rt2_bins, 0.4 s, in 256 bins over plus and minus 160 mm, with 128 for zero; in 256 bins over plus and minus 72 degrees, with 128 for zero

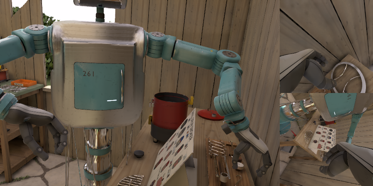R 493 -120 1100, 42 42 -80, -64 76 6, 18, tips 15 30 124, 21 64 125, 4 64 125. L 462 465 993, -4 -7 -100, -44 -89 8, 58, tips 15 -11 124, 21 -83 125, 4 -83 125. Base. Camera 1009 -11 1401, -94 19 -27, 18 98 6

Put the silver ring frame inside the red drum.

0 128 128 128 128 128 128 207 128 128 128 128 128 128 128 128 128 126 130 56 128 128 136 102 128 128 128 128 128 128 128 128 128 128 128 128
